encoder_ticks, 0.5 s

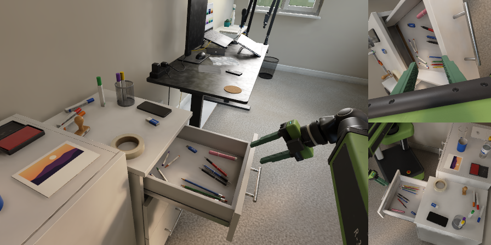R joints 47 7 46 -90 7, 545 -255 765, 52 50 -69, -58 -38 -72, 53. Torso joints 442. Camera 153 202 1223, 76 -35 -55, -38 -92 6
2580,7,2576,1019,2127,53,442

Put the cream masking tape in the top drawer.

2438,3,2641,1174,2545,53,442
